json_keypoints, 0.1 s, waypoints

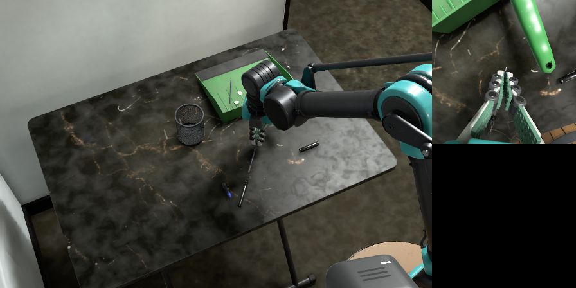R 528 485 795, 2 0 -100, 9 -100 0, 2. Camera -338 262 2059, 53 21 -82, 35 -94 -2
{"arm": {"points": [526.0, 485.5, 914.7, 527.1, 496.6, 794.7, 529.1, 474.2, 794.7]}}

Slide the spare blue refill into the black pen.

{"arm": {"points": [517.4, 484.7, 904.0, 518.3, 494.7, 784.0, 520.1, 474.8, 784.0]}}
